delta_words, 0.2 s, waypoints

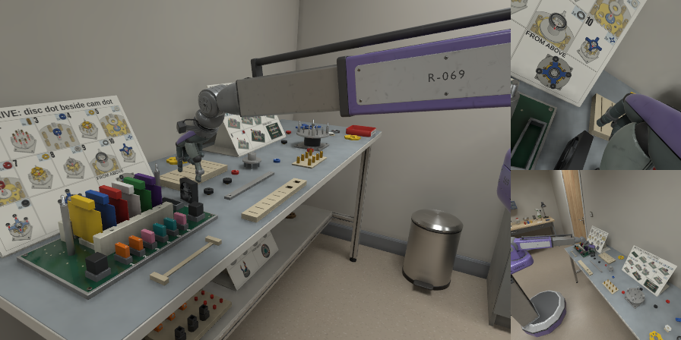R -172 312 905, 0 100 0, -66 0 75, 48, tips 15 2 122, 15 93 121, 7 37 87, -8 31 79, -18 32 70. Base. Camera 394, 1 32 95, 100 -2 0

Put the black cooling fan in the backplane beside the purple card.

R down 7 near 2 close 3t500503500i500497500m500500500r500500499l500500501 B500501500
